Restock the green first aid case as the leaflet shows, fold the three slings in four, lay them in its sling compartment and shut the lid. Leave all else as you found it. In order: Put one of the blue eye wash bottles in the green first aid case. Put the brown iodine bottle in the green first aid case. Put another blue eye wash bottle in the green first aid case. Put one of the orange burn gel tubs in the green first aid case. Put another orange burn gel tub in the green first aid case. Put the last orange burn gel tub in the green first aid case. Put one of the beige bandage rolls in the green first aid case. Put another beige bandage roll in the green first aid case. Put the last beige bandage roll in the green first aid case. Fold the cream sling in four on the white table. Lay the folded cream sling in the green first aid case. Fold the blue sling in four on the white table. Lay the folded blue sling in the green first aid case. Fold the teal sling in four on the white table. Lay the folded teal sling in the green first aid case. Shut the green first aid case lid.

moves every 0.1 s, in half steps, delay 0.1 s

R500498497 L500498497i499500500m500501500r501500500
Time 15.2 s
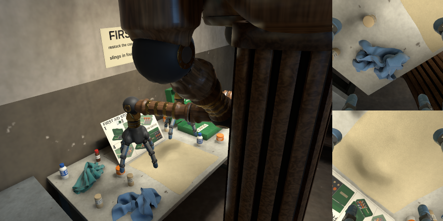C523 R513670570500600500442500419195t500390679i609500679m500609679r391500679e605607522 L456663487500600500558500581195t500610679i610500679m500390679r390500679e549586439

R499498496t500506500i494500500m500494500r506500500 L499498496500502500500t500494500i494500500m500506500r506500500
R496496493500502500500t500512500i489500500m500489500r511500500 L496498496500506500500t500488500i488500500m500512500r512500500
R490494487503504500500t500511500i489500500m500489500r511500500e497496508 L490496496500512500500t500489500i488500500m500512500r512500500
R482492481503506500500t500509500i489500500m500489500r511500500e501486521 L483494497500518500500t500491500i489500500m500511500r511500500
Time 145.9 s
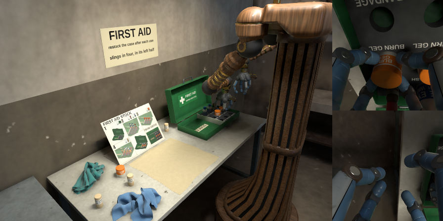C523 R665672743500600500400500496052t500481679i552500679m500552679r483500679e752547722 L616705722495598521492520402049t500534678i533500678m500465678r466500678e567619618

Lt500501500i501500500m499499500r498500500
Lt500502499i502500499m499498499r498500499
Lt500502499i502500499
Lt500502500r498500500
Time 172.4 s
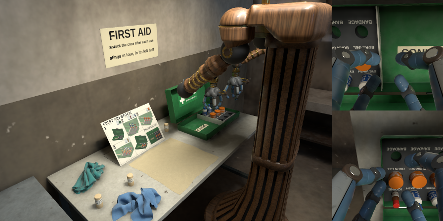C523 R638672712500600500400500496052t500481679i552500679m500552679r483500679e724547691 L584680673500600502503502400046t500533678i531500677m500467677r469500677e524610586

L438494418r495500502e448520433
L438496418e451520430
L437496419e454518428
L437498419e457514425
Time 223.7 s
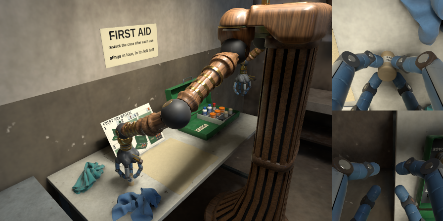C523 R662674739500600500400500497046t500467679i533500679m500533679r468500679e722532693 L440703501500600500503500400027t500522678i524500678m501475679r476500678e505583436

hold
Lr514500493
hold
hold
L501488499
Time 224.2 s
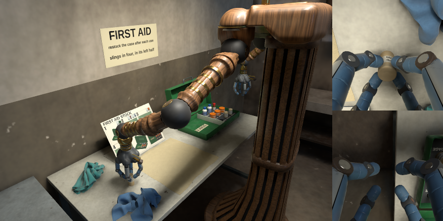C523 R662674739500600500400500497046t500467679i533500679m500533679r468500679e722532693 L440703501500600500503500400027t500522678i524500678m501476678r476500679e505583436

L501474499
L503452500
L510436507e497464486
L531440526t500490495i487500494m499515493r515501493e497468489
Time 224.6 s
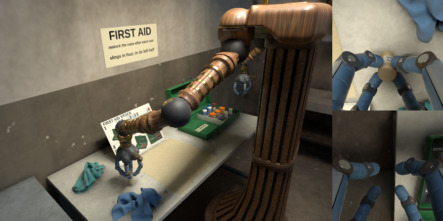C523 R662674739500600500400500497046t500467679i533500679m500533679r468500679e722532693 L440697501500600500503500400027t500522678i524500678m501476678r476500678e505580434

L555454547t500489494i485500492m499517491r517501491e497480494
L567468560t500487493i483500491m499518490r519501490e496494501
L572478564i482500491m499519490r520500489e494504506
L573482566e491508511
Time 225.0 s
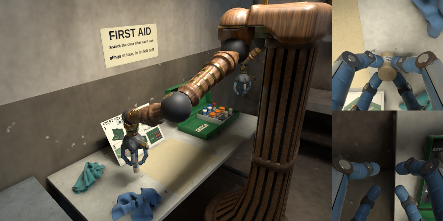C523 R662674739500600500400500497046t500467679i533500679m500533679r468500679e722532693 L448687509499600500503500400027t500522678i524500678m501476678r476500678e505575432

L575480564t500487493
L573480563
L573482563
L573482563
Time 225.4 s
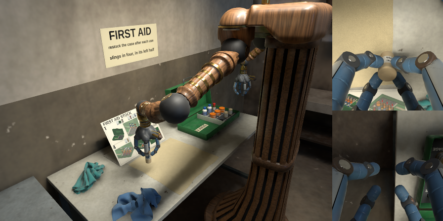C523 R662674739500600500400500497046t500467679i533500679m500533679r468500679e722532693 L464682524499600500503500400026t500522678i523500678m500476678r477500678e503577434

L573482566t500488494i485500493m499517491r517501491
L573482566t500487493i483500491m499519490r519501489
L572484564
L570490566e470530552
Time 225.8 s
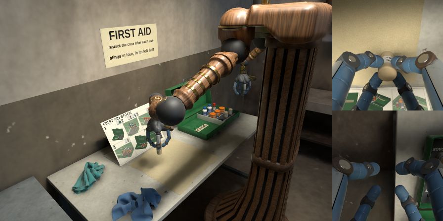C523 R662674739500600500400500497046t500467679i533500679m500533679r468500679e722532693 L480678539499600500503500400026t500522678i523500678m500476678r476500678e499582441

L570496568e468534562
L569498570
L567500571
L569500570
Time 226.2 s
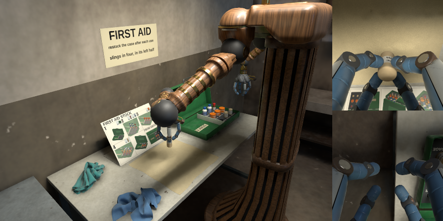C523 R662674739500600500400500497046t500467679i533500679m500533679r468500679e722532693 L495676555500600500503500400026t500522678i523500678m500476678r477500678e493590454

L567500568t500489494i486500493m499516492r516501492
L569500570t500487493i484500491m499518490r518500490
L569498570t500489494i486500493m499516492r516500492
L569498570t500490495i488501494m499514493r514501493
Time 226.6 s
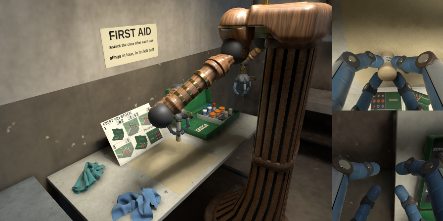C523 R662674739500600500400500497046t500467679i533500679m500533679r468500679e722532693 L512676573500600500503500400027t500522678i523500678m500476678r476500678e489601472

L567500568t500491496i489501495m499513494
L566500570
L569500570
L569500570t500490495
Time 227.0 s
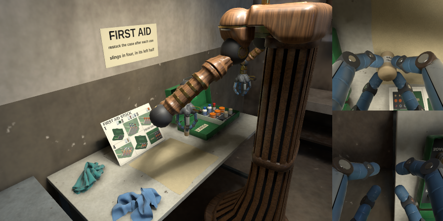C523 R662674739500600500400500497046t500467679i533500679m500533679r468500679e722532693 L525676588500600500503500400027t500523679i524500678m500476678r476501678e489611493

L567500568i488500494m499514493
L567498568i489500494m499513493r513500493e522526599
L567498568e526522598
L569498570e532520595
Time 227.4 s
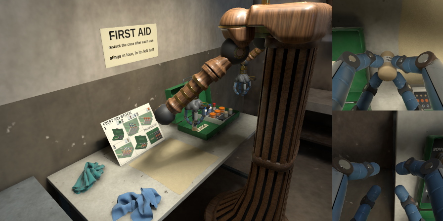C523 R662674739500600500400500497046t500467679i533500679m500533679r468500679e722532693 L542676606500600499503499400027t500523679i524500678m500476678r476501678e493618515

L570500568t500489494i487500494m499515493r516500492e536518594
L567500568t500487493i485500492m499517491r518500490e532508595
L567498568t500486492i483500491m499519490r520500489e515480603
L566498570e518474603
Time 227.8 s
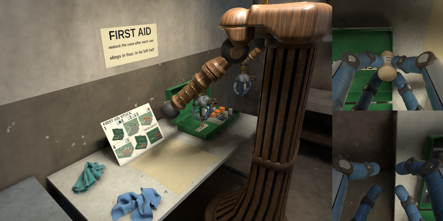C523 R662674739500600500400500497046t500467679i533500679m500533679r468500679e722532693 L555677621500600499503499400027t500522678i524500678m500476678r476500678e500622537

L566498570e535486592
L566498570t500487493i483501491e545494585
L567498571e549492584
L567498571e552488581
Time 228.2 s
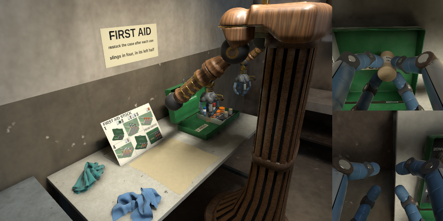C523 R662674739500600500400500497046t500467679i533500679m500533679r468500679e722531693 L572677639500600499503499400026t500522678i524500678m500476678r476500678e507618559

L566498570e553482580
L566498570e555480575
L565500571e559478574
L562506574e562476571
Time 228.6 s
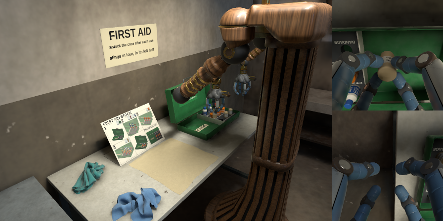C523 R662674739500600500400500497046t500467679i533500679m500533679r468500679e722531693 L587677656500600499503499400026t500522678i524500678m500476678r476500678e519614578

L559514574e565474565
L556522574e569474561
L549528570e570480551
L534546545e561504524
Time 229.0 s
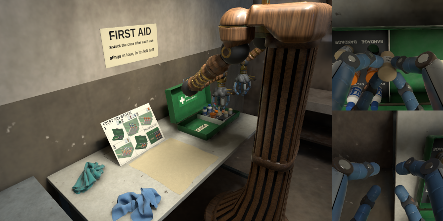C523 R662674739500600500400500497046t500467679i533500679m500533679r468500679e722531693 L600680673500600498503498400026t500522678i524500678m500476678r476500678e534609593

L513556521
L500548506
L497528500
R500498497 L496512499
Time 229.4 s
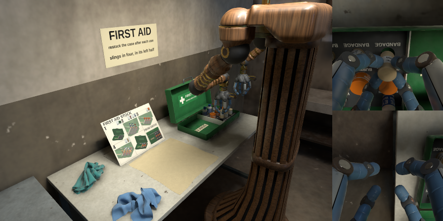C523 R662674739500600500400500497046t500467679i533500679m500533679r468500679e722531693 L605691679500600499503499400026t500522678i524500678m500476678r476500678e543610596

Lt500489494i486501493m499516491r517501491
Lt500491495i489501495m499513493r514501493
hold
L500498497
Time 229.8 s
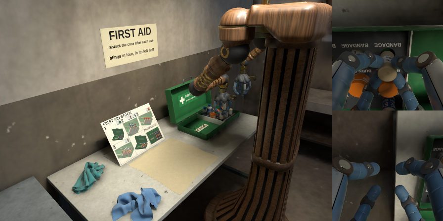C523 R662674739500600500400500497046t500467679i533500679m500533679r468500679e722531693 L605693680500600500503500400027t500522678i524500678m500476678r476500678e543611596

Lm499513494
hold
L499496496
hold
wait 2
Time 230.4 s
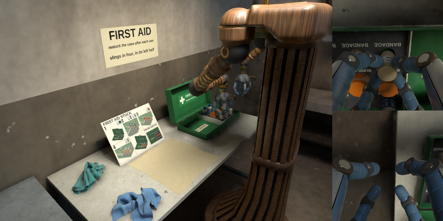C523 R662674739500600500400500497046t500467679i533500679m500533679r468500679e722531693 L605693680500600500503500400027t500522678i524500678m500476678r476501678e543611595

L501502496
L500506494
L500508494
L501508496
L501508496
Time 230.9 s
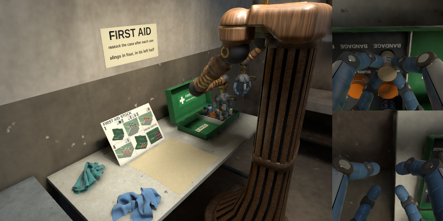C523 R662674739500600500400500497046t500467679i533500679m500533679r468500679e722531693 L605694679500600500503500400027t500522678i524500678m500476678r476501678e543612595

L500508497
L500508497
L500506497
L500506497
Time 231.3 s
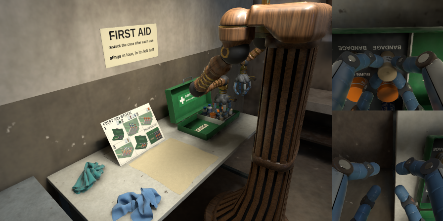C523 R662674739500600500400500497046t500467679i533500679m500533679r468500679e722531693 L605697679500600500503500400027t500522678i524500678m500476678r476501678e544613595

L500508497
L500508497
L500508497
L500508497
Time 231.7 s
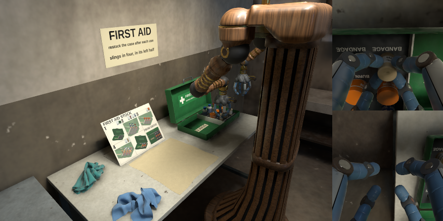C523 R662674739500600500400500497046t500467679i533500679m500533679r468500679e722531693 L605699679500600500503500400027t500522678i524500678m500476678r476501678e545613594

L500508497
L500508497
L500508497
L500506497
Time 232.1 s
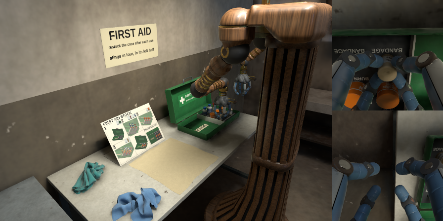C523 R662674739500600500400500497046t500467679i533500679m500533679r468500679e722531693 L605701679500600500503500400027t500522678i524500678m500476678r476501678e545614594

L501504496t500490495m499515493
L500498497t500488494i486500493m499517491r517501491
Lm499518491r518501491
hold
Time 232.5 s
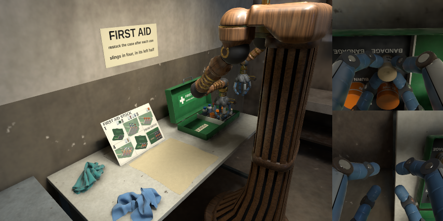C523 R662674739500600500400500497046t500467679i533500679m500533679r468500679e722531693 L605701679500600500503500400027t500522678i524500678m500476678r476501678e546614594

L501498496
hold
hold
Lt500492496i490500495m499511494r512500494
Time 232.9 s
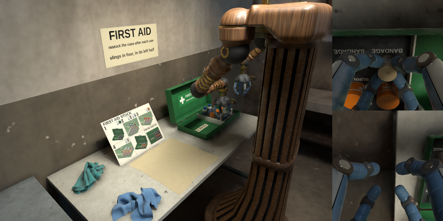C523 R662674739500600500400500497046t500467679i533500679m500533679r468500679e722531693 L605701679500600500503500400026t500522678i524500678m500476678r476501678e546614594

Lt500498499i498500499m500503499r503500499
Lt500501500i501500500m500499500r499500500
Lt500502500i501500500m500499500r499500500
Lt500502500i502500500m500498500r498500500
Lt500502500i502500500r498500500
Lt500507500i507500500m500494500r493500500
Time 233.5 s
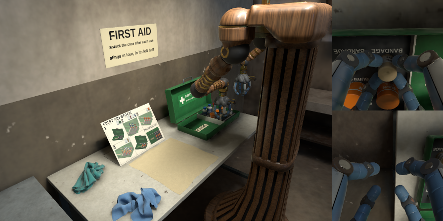C523 R662674739500600500400500497046t500467679i533500679m500533679r468500679e722531693 L605701679500600500503500400032t500525678i526500678m500473679r474501679e546614594

Lm500493500
Lt500505500i505500501m500495500
hold
Lt500501500
hold
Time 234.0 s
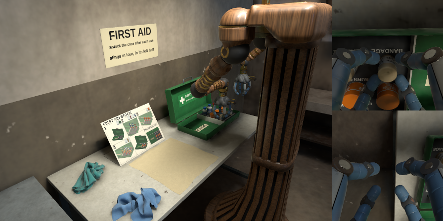C523 R662674739500600500400500497046t500467679i533500679m500533679r468500679e722531693 L605701679500600500503500400045t500532679i533500679m500467679r467501679e546614594

hold
L500474497r500499500
L500450497
L500442497
L500448497
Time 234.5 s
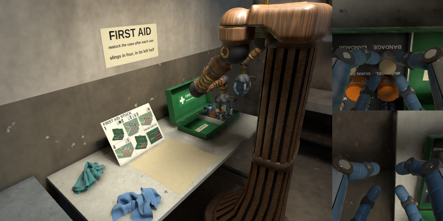C523 R662674739500600500400500497046t500467679i533500679m500533679r468500679e722531693 L605694679500600501503501400045t500532679i533500679m500467679r467500679e544613594

L500466497
hold
hold
hold
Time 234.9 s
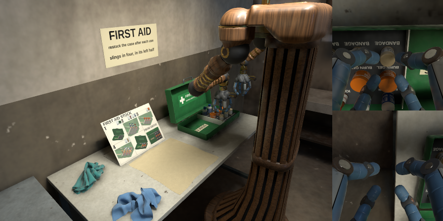C523 R662674739500600500400500497046t500467679i533500679m500533679r468500679e722531693 L605689679500600500503500400045t500532679i533500679m500467679r467500679e542612595

R493496490t500497500i503500500m500503500r496500500 L493494490t500503500i503500500m500497500r497500500
R483496483t500496500i504500500m500504500r495500500 L483490483t500505500i505500500m500495500r496500500
R468494473i504500500 L469482472i504500500e468502484
R452494463t500498500 L455474460e453504476
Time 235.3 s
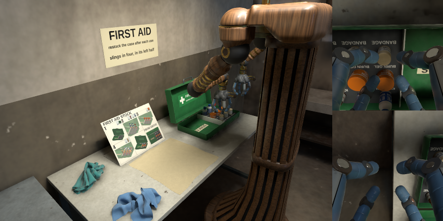C523 R660674737500600500400500497052t500464679i535500679m500536679r464500679e722531693 L603687677500600500503500400052t500536679i536500679m500464678r465500679e540612593

R441492454 L444470452e447508463
R434492450 L438468443e444510457
R434492447 L435474440499506501500
R432494446 L435484437497514500500
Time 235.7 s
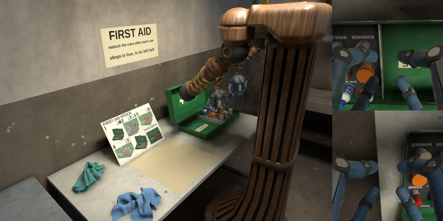C523 R646673727500600500400500497055t500463679i537500679m500537679r463500679e717531697 L590681666500600501503501400055t500537679i537500679m500462679r463500679e527615584

R434494444500496500500e467516527 L435494435497520500500
R437496444500490500500e462514529 L434502433499522501500
R438500446499482501500e462514529 L434504433499524501500
R441504443499476501500e459518529 L435504432497526500500
